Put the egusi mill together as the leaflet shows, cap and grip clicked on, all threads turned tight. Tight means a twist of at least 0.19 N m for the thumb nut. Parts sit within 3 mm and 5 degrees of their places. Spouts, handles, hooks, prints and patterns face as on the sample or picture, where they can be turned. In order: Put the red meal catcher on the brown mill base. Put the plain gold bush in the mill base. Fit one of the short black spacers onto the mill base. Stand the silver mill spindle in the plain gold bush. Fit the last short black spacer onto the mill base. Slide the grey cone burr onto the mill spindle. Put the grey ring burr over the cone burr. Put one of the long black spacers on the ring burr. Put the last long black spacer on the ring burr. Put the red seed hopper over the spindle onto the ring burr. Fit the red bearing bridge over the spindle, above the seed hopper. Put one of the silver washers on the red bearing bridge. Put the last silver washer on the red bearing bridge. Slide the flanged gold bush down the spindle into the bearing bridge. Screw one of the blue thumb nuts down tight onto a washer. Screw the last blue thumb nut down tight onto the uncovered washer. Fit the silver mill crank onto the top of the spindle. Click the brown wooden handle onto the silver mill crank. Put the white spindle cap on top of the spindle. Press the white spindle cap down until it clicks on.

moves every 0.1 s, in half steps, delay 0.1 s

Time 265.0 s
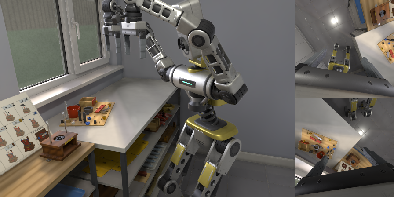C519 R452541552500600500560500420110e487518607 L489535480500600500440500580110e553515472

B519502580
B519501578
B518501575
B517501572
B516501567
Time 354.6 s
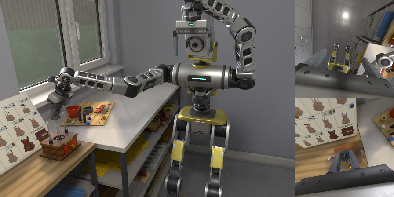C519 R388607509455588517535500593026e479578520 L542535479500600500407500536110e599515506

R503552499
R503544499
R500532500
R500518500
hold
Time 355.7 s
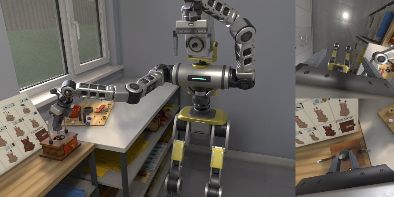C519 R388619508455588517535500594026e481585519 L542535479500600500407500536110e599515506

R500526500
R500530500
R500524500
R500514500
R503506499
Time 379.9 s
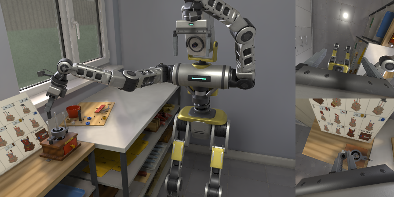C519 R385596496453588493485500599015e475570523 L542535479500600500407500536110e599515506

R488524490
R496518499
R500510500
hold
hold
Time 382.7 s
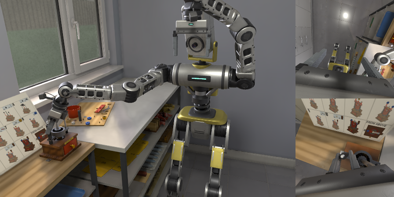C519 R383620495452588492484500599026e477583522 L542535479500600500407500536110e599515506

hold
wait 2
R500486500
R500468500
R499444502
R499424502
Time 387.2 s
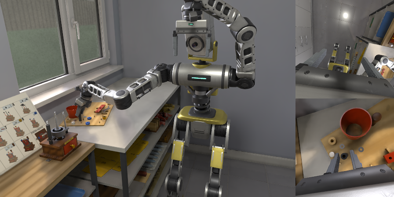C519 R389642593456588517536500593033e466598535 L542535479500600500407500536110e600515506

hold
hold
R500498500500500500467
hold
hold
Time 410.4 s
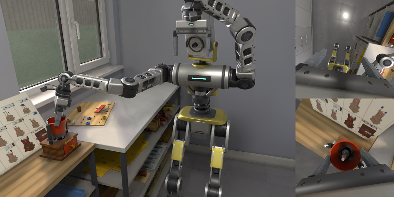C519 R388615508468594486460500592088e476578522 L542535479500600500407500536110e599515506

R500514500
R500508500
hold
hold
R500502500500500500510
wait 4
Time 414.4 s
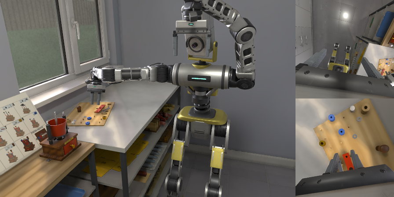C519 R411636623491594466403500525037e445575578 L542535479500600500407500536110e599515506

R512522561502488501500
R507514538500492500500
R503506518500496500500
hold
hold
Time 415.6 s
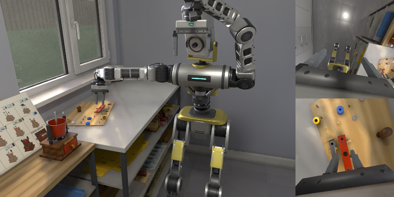C519 R413641635494594466401500516037e445576588 L542535479500600500407500536110e599515506

R501536503
R499530502
R500520500
R500510500
hold
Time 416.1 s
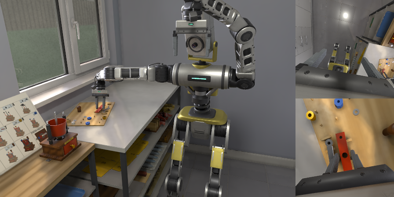C519 R414649635495594466401501516037e445577590 L542535479500600500407500536110e599515506

hold
R500500500500500500463
hold
hold
hold
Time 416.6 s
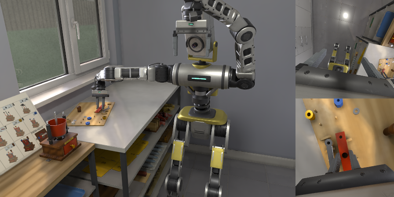C519 R414649635495594466401501516027e445577591 L542535479500600500407500536110e599515506

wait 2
R500486500
R499470497
R499446491
R496428480
R487432448500502500500
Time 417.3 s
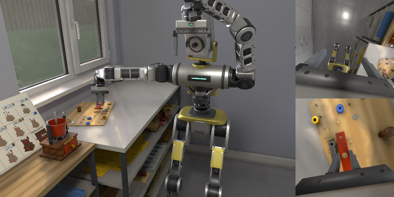C519 R413640634495594466401501516027e445576588 L542535479500600500407500536110e599515506

R482446419500504500500
R478456405500506500500
R478458403500506500500e515458419
R476458402500504500500e519448426
R476456402498504499500
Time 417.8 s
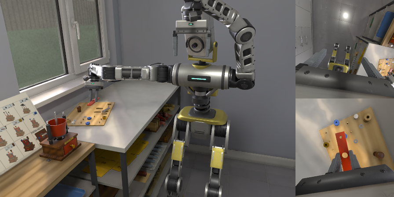C519 R408627611493594467402500520027e446570568 L542535479500600500407500536110e599516506

R478460405500506500500
R478460405500506500500
R476458402498506499500
R478458403
R478460403499504502500
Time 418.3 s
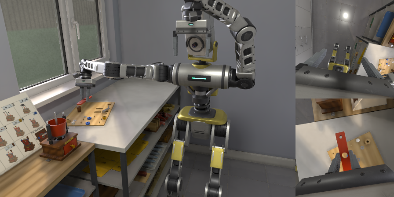C519 R401614581492594467403501526027e455561547 L542535479500600500407500536110e599515506

R476460402499506502500
R476458402500506500500
R478458403500506500500
R478460403500506500500
R478460405
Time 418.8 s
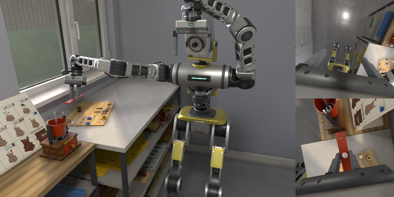C519 R395604557490594468405500531027e462557538 L542535479500600500407500536110e599515506

R478462411499504502500
R480466423497506501500
R486474443
R492484466500502500500
R497494484
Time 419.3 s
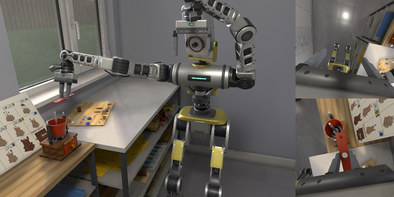C519 R390595536488594468406500534027e466554535 L542535479500600500407500536110e599515506

hold
R500500500
hold
hold
B509500500
B525500500
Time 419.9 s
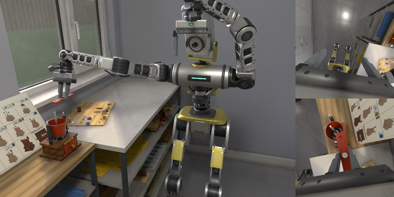C519 R390595536488594468406500534027e466554535 L542535479500600500407500536110e599515506

B540500501
B548500501
B548500501
B539500500
B524500500
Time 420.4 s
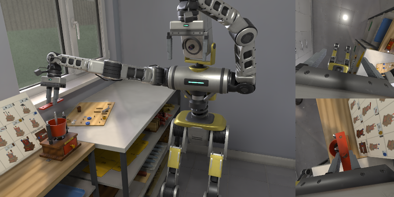C519 R381595512489594468406500534027e457554512 L533536455500600500407500536110e591515483

hold
hold
hold
hold
hold
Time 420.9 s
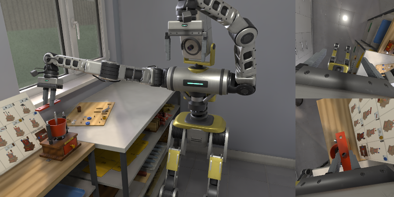C519 R381595511488594468406500534027e456554511 L533535455500600500407500536110e590515481

hold
hold
R498506499
R497514497
R499516497
R498514499
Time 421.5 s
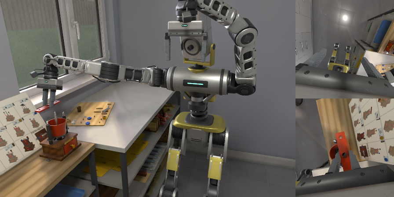C519 R380597511489594468406500534027e456555510 L533535454500600500407500536110e590515481

R500508500
R500504500
hold
hold
hold
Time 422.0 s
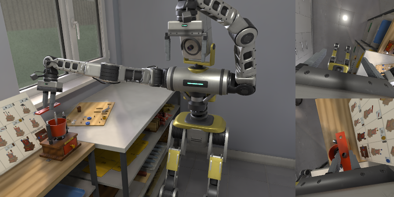C519 R380599510488594468406500534027e456556510 L533535454500600500407500536110e590515481

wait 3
R512500495
R524502491
R536510486499502502500
R542520486
R528534490
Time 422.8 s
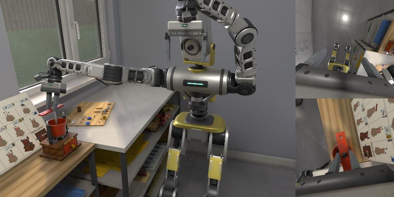C519 R386600508487594468406499535027e460556505 L533535454500600500407500536110e590515481

R509544497
R499538502
R499524502
hold
R500502500
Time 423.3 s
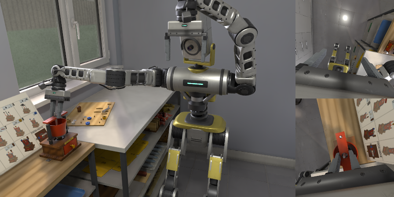C519 R389609508487594468406499535027e464561501 L533535454500600500407500536110e590515481

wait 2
R500502500
R500504500
R500506500
R501508498
hold
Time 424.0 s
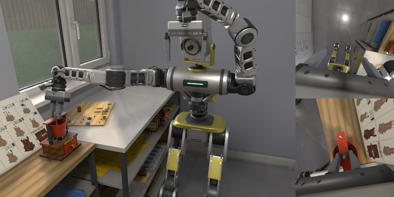C519 R389610508487594468406499535027e464561501 L533535454500600500407500536110e590515481

hold
hold
R500504500
R500508500
R499508502
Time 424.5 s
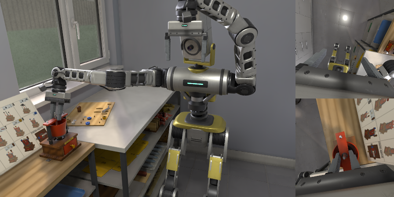C519 R389611507487594468406499535027e464562501 L533535454500600500407500536110e590515481

hold
R500504500
hold
R500504500500500500510
hold
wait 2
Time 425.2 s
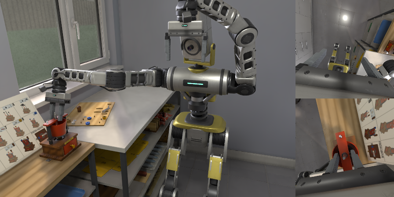C519 R389612508488594468406499535037e464562501 L533535454500600500407500536110e590515481

hold
hold
R500488500
R500474500
R500450500
R499434504
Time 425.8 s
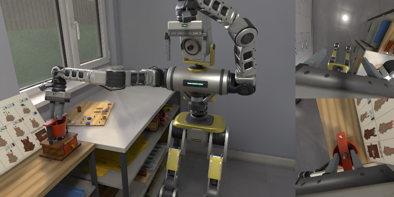C519 R389608507488594468406499535037e464559502 L533535454500600500407500536110e590515481

R498442527503506499500
R494462553506514495500
R491500575506520494500
R491534589506524494500
R489548595507526492500
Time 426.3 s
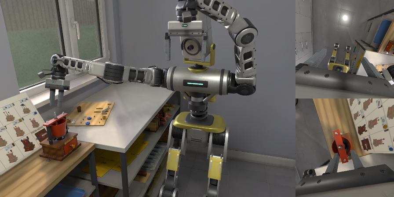C519 R387599520487595473411501545037e459556507 L533535454500600500407500536110e590515481

R489548595509524492500
R491548594509524492500
R491548594509526492500
R491548596509526492500
R491548596509524492500
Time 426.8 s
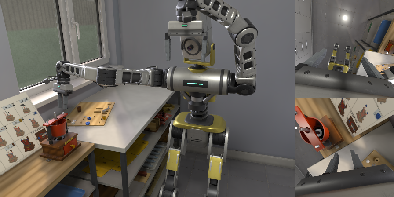C519 R385613546489598483425503566037e449563516 L533535454500600500407500536110e590515481

R491548594509524492500
R491546594509526492500
R491546594509526492500
R491548594509524492500
R491548594509524492500
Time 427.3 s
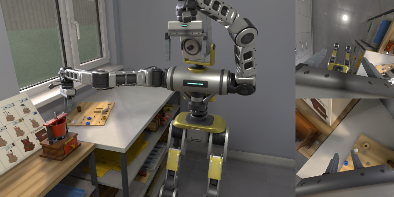C519 R382626572494600493443502582037e440571532 L533535454500600500407500536110e590515481

R492546592509524492500
R494550578506522494500
R494552559506516495500
R496544532503508499500
R498532512502504501500
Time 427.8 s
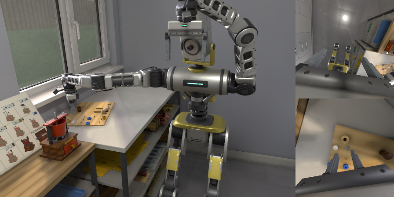C519 R381638592500600499458501591037e436577546 L533535454500600500407500536110e590515481

R501516503
hold
hold
hold
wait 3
R500510500500498500491
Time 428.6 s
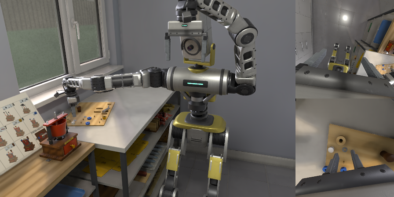C519 R381643593500600500460500592037e436579548 L533535454500600500407500536110e590515481

R498520499
R498532499
R500538500
R500532500
R500522500
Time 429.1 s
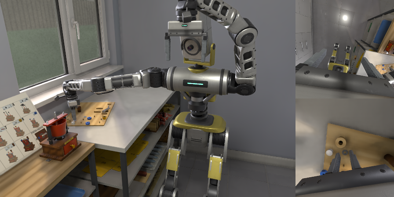C519 R380650593500600500459500591028e436582549 L533535454500600500407500536110e590515481

hold
R500502500
R500502500500500500472
hold
hold
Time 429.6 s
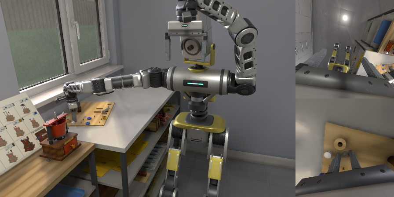C519 R381652593500600500459500591020e436582549 L533535454500600500407500536110e590515481

hold
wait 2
R499488502
R499472502
R499448497
R500426492e498478487
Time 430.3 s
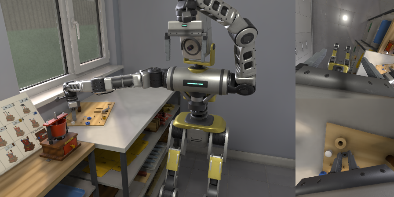C519 R380649594500600500459500591018e436581549 L533535454500600500407500536110e590515481

R502412480498504499500
R504408466498508499500
R505414445501514498500
R506426427501518498500
R506444414500520500500
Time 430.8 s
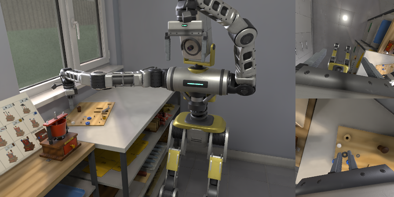C519 R381624584500600500466500594018e438571537 L533535454500600500407500536110e590515481

R509456406500522500500
R510462402501524498500
R508464402500524500500
R508466402500524500500
R508466402500524500500
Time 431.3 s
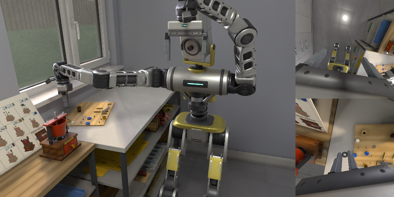C519 R383612558499600500487500599018e446566520 L533535454500600500407500536110e590515481

R508464400498524499500
R508464402498524499500
R508464402500524500500
R508466402500524500500
R508466402500524500500
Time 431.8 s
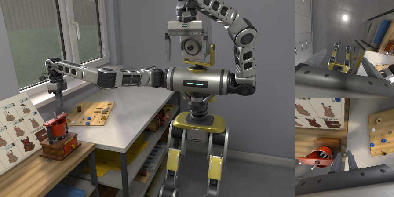C519 R386603531500600500510500599018e454562510 L533535454500600500407500536110e590515481

R508466402500524500500
R508468400498524499500
R507478404498522499500
R506510422498518499500
R505538445500514500500
